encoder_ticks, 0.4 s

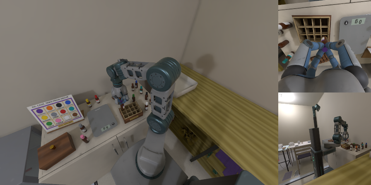R joints 56 -71 -1 116 0 64 -20, 451 -56 158, 0 0 -100, 81 58 0, 12, tips 0 -15 156, 16 0 157, 0 16 157, -15 0 157. Torso joints 556. Base. Camera 5 114 710, 56 -42 -71, -60 -80 0
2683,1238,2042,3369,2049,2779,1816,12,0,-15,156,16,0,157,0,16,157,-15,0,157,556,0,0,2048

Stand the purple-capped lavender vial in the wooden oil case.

2683,1237,2056,3386,2049,2748,1818,0,0,10,140,-22,0,128,0,-22,128,22,0,128,556,0,0,2048
